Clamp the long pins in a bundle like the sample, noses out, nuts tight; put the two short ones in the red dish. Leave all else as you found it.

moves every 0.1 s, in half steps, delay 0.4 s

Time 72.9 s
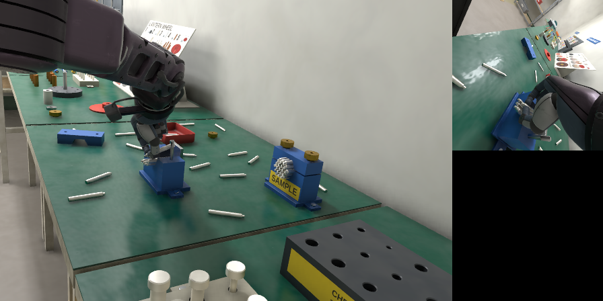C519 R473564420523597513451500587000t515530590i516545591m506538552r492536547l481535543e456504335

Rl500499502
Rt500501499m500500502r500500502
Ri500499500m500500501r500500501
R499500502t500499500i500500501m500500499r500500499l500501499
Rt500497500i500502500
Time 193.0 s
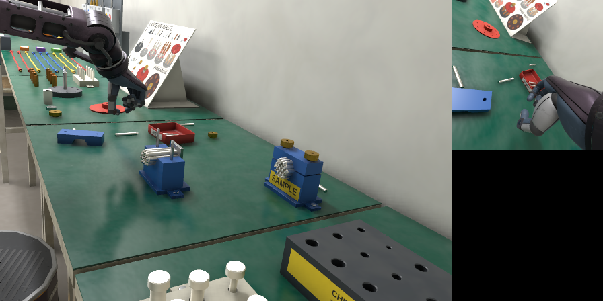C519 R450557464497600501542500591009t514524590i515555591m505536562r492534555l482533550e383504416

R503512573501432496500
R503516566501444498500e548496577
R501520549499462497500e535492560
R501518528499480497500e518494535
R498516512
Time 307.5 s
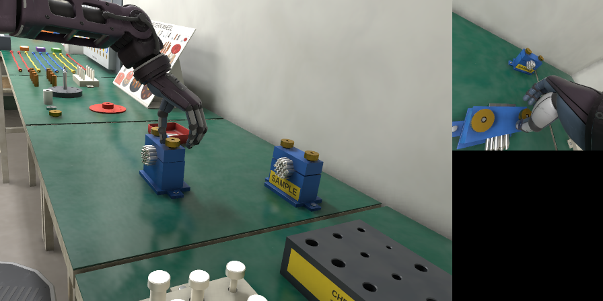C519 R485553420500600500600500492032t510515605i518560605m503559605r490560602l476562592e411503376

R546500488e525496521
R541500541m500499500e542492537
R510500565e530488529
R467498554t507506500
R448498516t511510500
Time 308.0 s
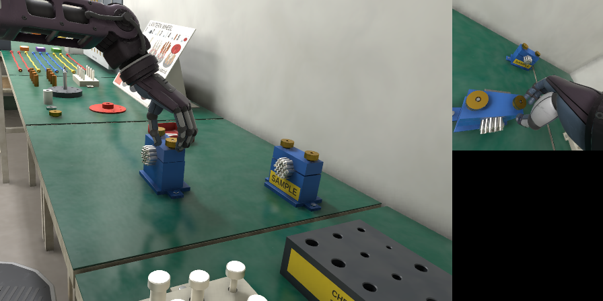C519 R483553412500600500600500492028t513520604i518561605m503560605r490560602l476562592e405504371

R456498462t503504500
R488500437t500501500
R524500447t499499500m499493498r500494499
R546500482m499492498r499499500
R540498539m500498499
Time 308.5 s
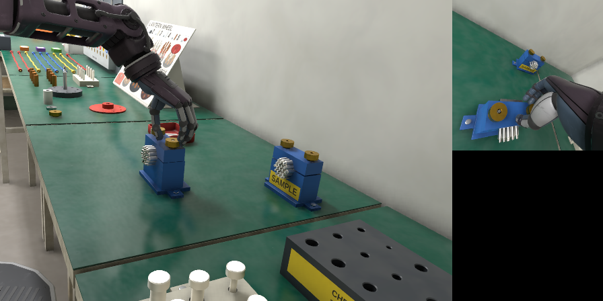C519 R481553420501600500600499492029t514519604i518559605m504563606r490566603l476562592e409503375

R509500566
R469498555t506506500m500501500e501490503
R448498516t508510500
R454498461t502503500
R488500437r501497499
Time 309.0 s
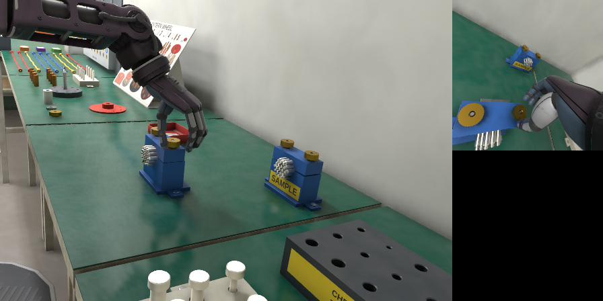C519 R486553416500600500600500491035t504512604i518560605m503559605r489560602l476562592e409504375

R527502446t499499500m499493499r501494499
R546500482m500492499
R540498539m500498500
R520498566r500501500
R507498553t507505500m500501500r500501500
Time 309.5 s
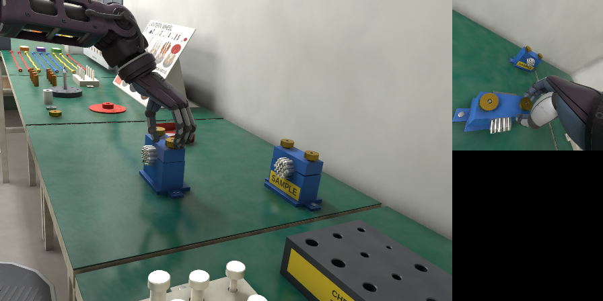C519 R481553414500600500600500492031t513520604i519564606m503563605r489561602l476562592e406503372

Rt511512500
Rt504506500
Rt500501500
hold
hold
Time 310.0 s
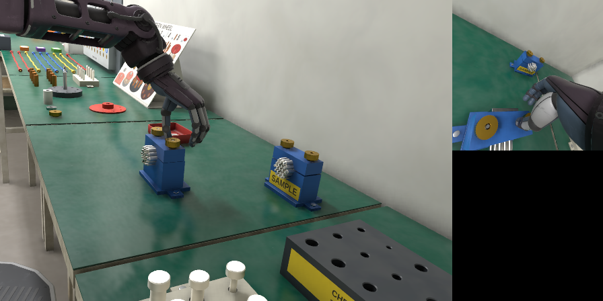C519 R487553421500600500600500492030t512517605i518559605m503559605r490560602l476562592e412503378

R499488504t499495500i500504500m500504500r500504500l500504500
R497476501500498500500
R496470499500484500500e490484492
R493472496500468500500
R492478493500450500500
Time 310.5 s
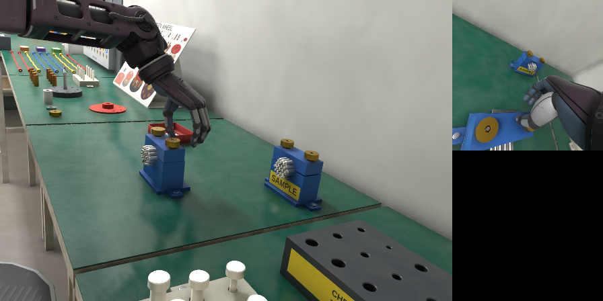C519 R487553420500600500600500491028t513519604i518560605m504560605r490560602l476562592e412503378

R490486492500436500500
R488492492500428500500
R488496492500426500500
R491496490500428500500
R490498492500434500500
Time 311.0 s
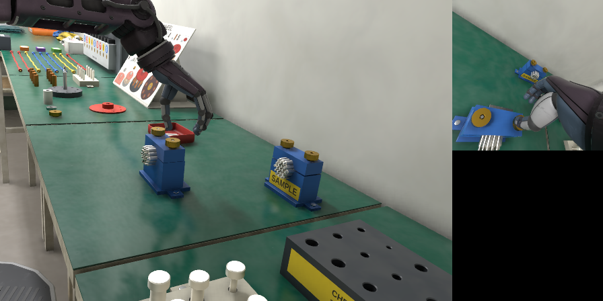C519 R486547419500600500599500517036t512515604i518563605m503564605r489564602l476566592e410501376

R490498492501444498500
R491500495501456498500
R493502496498470499500
R494504498498482499500
R494504498
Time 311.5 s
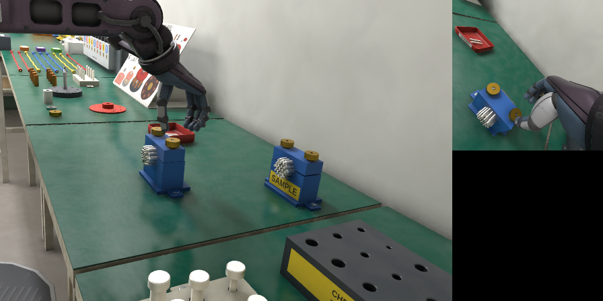C519 R484546417500600500572500569036t512515604i518563605m503564605r490564602l476566592e408505373

hold
hold
hold
R499498502
Rt500497501i499504501m500496498r500499500
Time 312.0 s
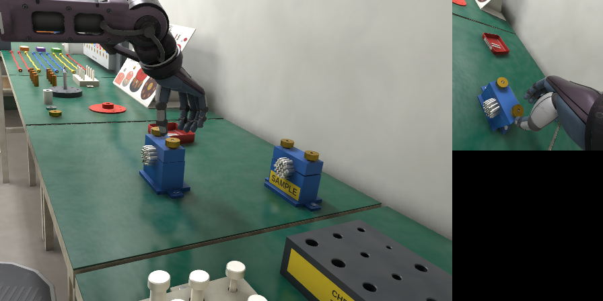C519 R483547416500600500557500582036t512515604i518563605m503564605r490564602l476566592e409507374

Rt500490501i498512501m500484489r500490496l501496500
Rt500481500i496520500m501477476r501473479l504479492
Rt500479498i496520497m502478464r502471463l506467475
Rt500484498i497514497m502490471r501481462l505473463
Rm501497483r501495477l502488469
Rt501497499m500499493r500500489l500499482
Rm500499497r500501497
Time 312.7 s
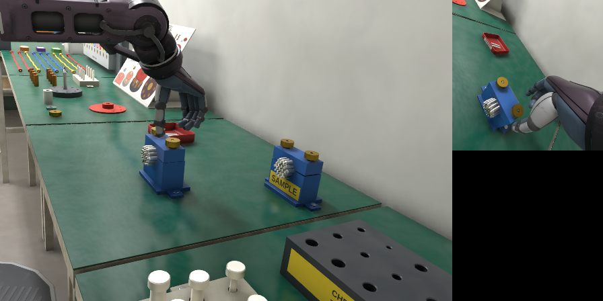C519 R483547415500600500558500582047t512502605i515580606m504544588r491544590l479552589e409507374

Rt501509501i500495501r500501497l500501497
R497506501t500516501i500488501
R497512501t500515501i500488501
R497518501t500513500i500487500e502498501
R499518502t500512500i500487500e502500501
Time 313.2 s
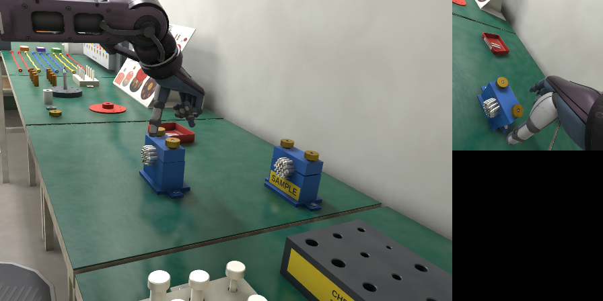C519 R483547415500600500558500582060t513490603i513589604m505536563r491534557l482533551e409507374

R499516502t500507500i500488500
R497514501t500505500i500495500
R497512501t500499500
R497506501t500506499i500494499m500500499r500500499l500500499
Rt500501500i500497500
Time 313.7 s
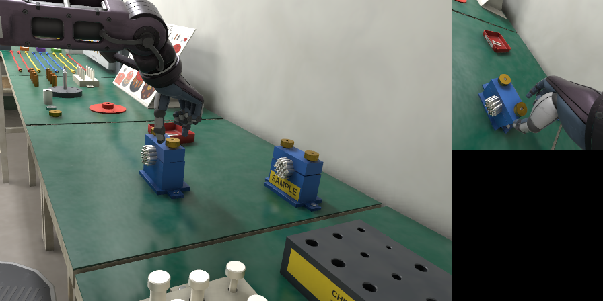C519 R483551415500600500557500582028t513512604i513569605m505537563r491534556l482533551e409507374

Rt500508499i501491499m500500498r500500498l500500499
R499500502t500499501i500502501m500500501r500500501l501500500
Rt500498500m500500501r500500501
hold
hold
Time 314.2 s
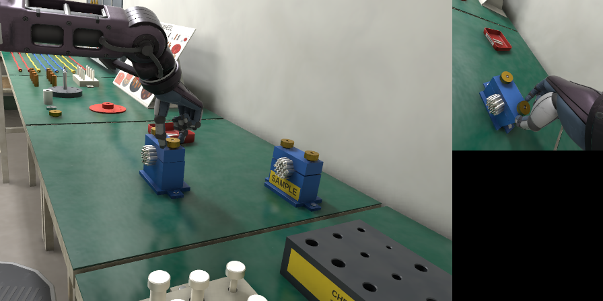C519 R483553415500600500558500582020t513516604i513562605m505537562r492534555l482533550e409508374

Rt500505500i500494500
Rt500505500
Rt500505500i500494499
Rt500504500i500494499
Ri500495500
Rt500504500i500501500
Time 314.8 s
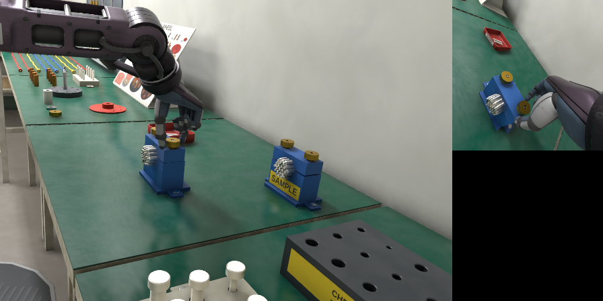C519 R483553415500600500558500582021t513516604i513562606m505536562r492534556l482533550e409509374

Rt500503499i501497499
Rt500510498i501490497m500500498r500500498l500500498
Rt501516495i502483494m500500497
Rt501516495i502483494r500500497
Rt501517495i503483494m500500497l500500498
Rm500500497r500500498
Rr500500498l501500498
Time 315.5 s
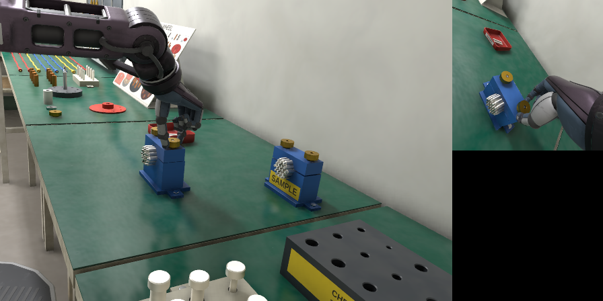C519 R483553415500600500558500582011t513522604i513556605m505537561r492534555l482533549e409509374

Rm500500497r500500498l501501498
hold
Rm500500498r500500498l500500498
Rm500500498r500500498l500500498
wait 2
Rm500501499r500501499l500501499
hold
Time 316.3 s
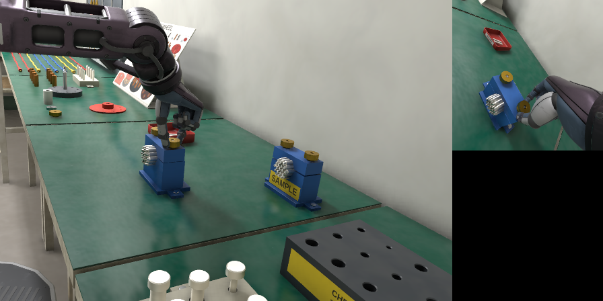C519 R483553415500600500558500582011t513523604i513555605m506537555r492534550l482534545e409509374

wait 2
Rt501510497i502491497m500500501r500500501l500500501
Rt500496500i500504500m500500502r500499502
Rt498495500i501505500m500500503l500499502
Rt493497500i506503500r500500502
Rt488501500i511498500m500500502r500500502l501499502
Rt486506500i513494500r500500502
Rt491508500i509493500m500500501
Rt500511500i501490499m500500501r500500501l500500501
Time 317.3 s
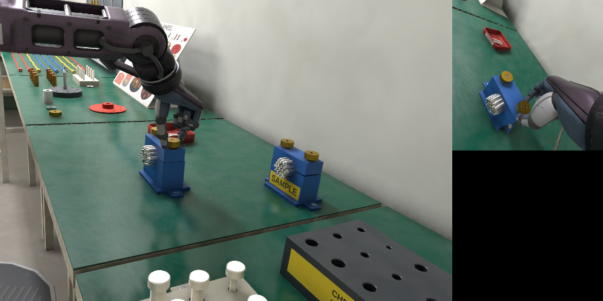C519 R483553415500600500558500582016t512519604i514559605m506538555r492534550l482534544e409509374

Rt510515499i493485496r500500501
Rt514517497i490482494m500500501
Rt516511498i492486494r500500501
hold
Rt516512497i493486493m500500501
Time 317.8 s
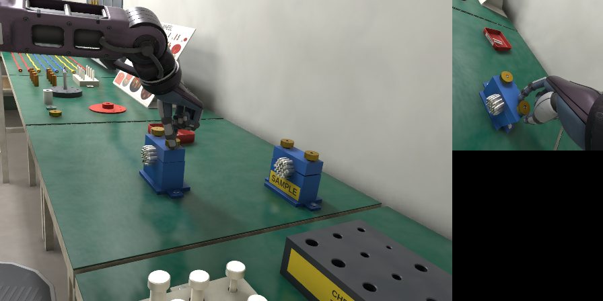C519 R483553415500600500558500582004t499528604i527550605m506538557r492534552l482534546e409509374

Rt515513496i492486493
Rt515515495
Rt515516494
Rt515518493
R498498499500500500500i497483493l500500501
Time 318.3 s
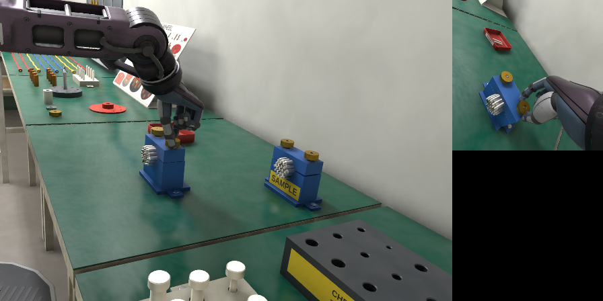C519 R483553415500600500557500582004t502527604i524550605m506538558r492534553l482534547e409509374

R497498501
Rt508498500i494502499
Rt507495500i495505499
Rt506495500
Rt498497500i502502500
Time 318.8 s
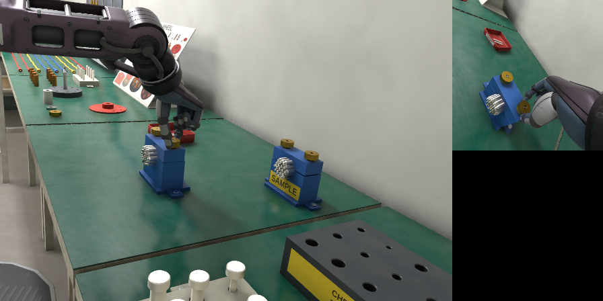C519 R483553416500600500557500582009t507524604i518554605m506538559r492534553l482534547e409509374

Rt490500500i510499500
Rt485505500i514496500
Rt487507500i513494500
Rt495510500i505492500
Rt506514499i496487497
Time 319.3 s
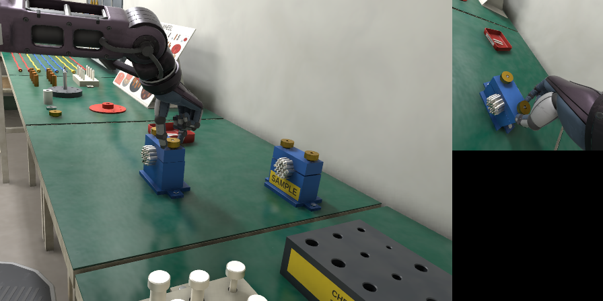C519 R483553415500600500557500582017t512518604i514559605m506538559r492534553l482534548e409509374

Rt513518497i490482494
Rt516512498i492486495
hold
Rt515512497i493486494
Rt515513496i493486493
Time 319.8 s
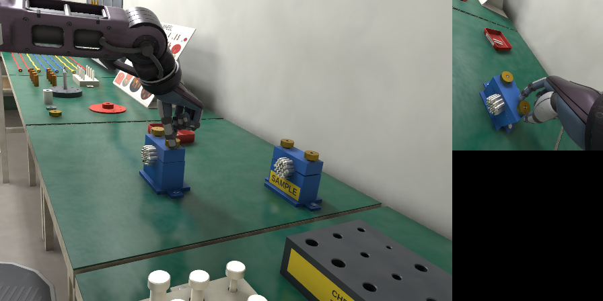C519 R483553415500600500557500582003t500528604i526549604m506538559r492534553l482534548e409509374

Rt516514495
Rt516516494i494485492
hold
Rt515518494i494484493
Rt514519493
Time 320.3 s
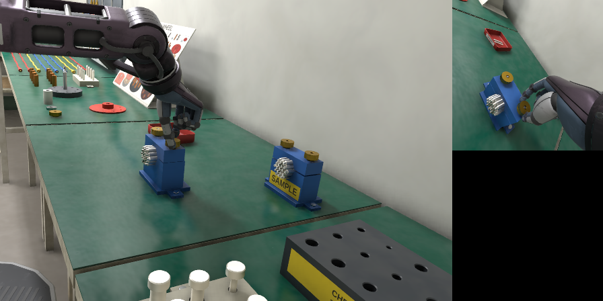C519 R483553416500600500557500582005t502526604i523551605m506538559r492534553l482534548e409509374

Rt509518494i498483494
Rt507511497i500490497
Rt507500499i500501499
Rt507495500i499505500
Rr500500501
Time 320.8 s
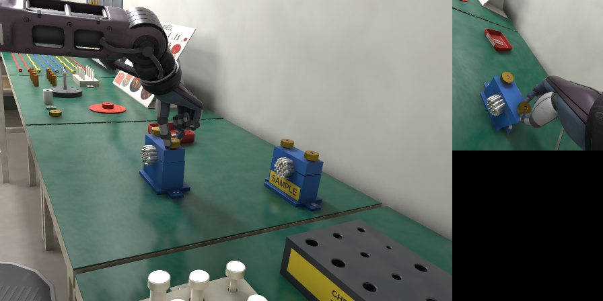C519 R483553416500600500557500582010t508523604i513554605m506538559r492534553l482534548e409509374

Rt502497500
Rt499499500i500501500
Ri501501500
Rt500501500i500500501
Rt499500500i500501500m500500502r500500501l500500501
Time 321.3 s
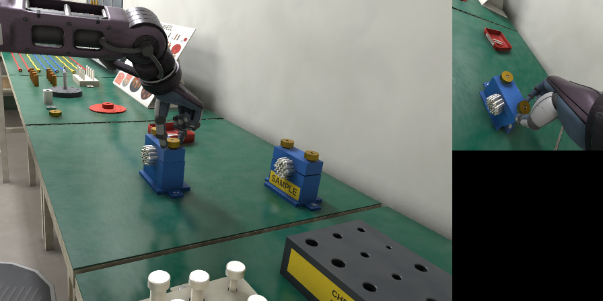C519 R483553415500600500557500582017t514519604i512559605m506538559r492534553l482534548e409509374

Rm500499504r500500502l500499502
Rt499501500i500497500
Rt500511500i501489500
hold
Rt500510500i500495500
Rt501517494i503481493m500500498r500500498l500500499
Rt504533484i507466482m500500497l501500498
Rt505540475i509459472r500500497
